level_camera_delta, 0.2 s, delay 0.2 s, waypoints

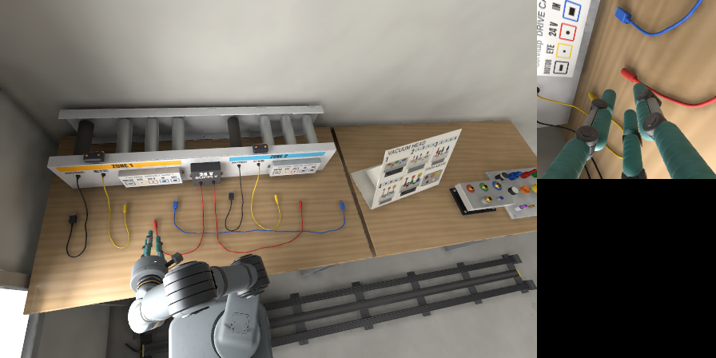R -254 948 221, -25 59 77, 91 41 -2, 25. Base. Camera 1004, 15 88 45, 99 -16 0

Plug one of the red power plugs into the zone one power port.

R500504519499501500500 B500500500
